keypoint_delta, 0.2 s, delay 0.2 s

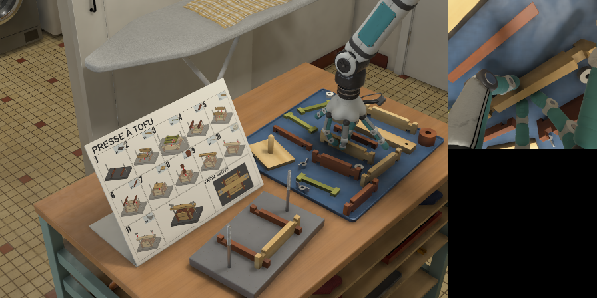R 324 1048 1488, 0 100 0, -68 0 -73, 23, tips 0 -19 146, 113 -37 129, 12 16 146, -11 15 146, -113 -37 129. Base. Camera 1086, 0 59 81, 100 1 0

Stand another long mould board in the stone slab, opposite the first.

R500500500491500491508500509t500505500i500500500m496495500r504495500l500500500 B500500500
